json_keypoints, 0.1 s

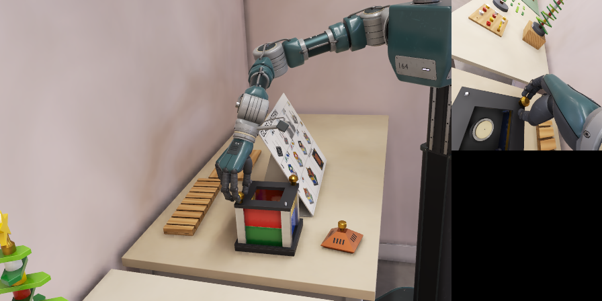R 664 -61 162, 0 0 -100, 93 37 -1, 29, tips 15 25 124, 24 68 125, 6 69 125, -10 40 63, -22 40 56. Base. Camera 1222 892 714, -45 -81 -36, -85 51 -9
{"arm": {"points": [664.3, -60.7, 281.6, 641.1, -70.2, 161.8, 686.3, -52.4, 161.5], "thumb": [14.7, 25.0, 124.3], "index": [24.1, 68.2, 124.9], "middle": [6.3, 69.0, 125.2], "ring": [-9.6, 40.2, 62.6], "little": [-21.7, 39.7, 56.2]}, "base": [0.0, 0.0, 0.000]}

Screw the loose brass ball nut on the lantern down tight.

{"arm": {"points": [664.9, -61.7, 282.9, 646.2, -76.8, 162.8, 684.5, -45.7, 163.1], "thumb": [14.9, 25.4, 124.3], "index": [24.1, 69.3, 124.9], "middle": [6.3, 69.2, 125.2], "ring": [-9.5, 40.2, 64.6], "little": [-21.7, 39.7, 58.2]}, "base": [0.1, 0.0, 0.000]}
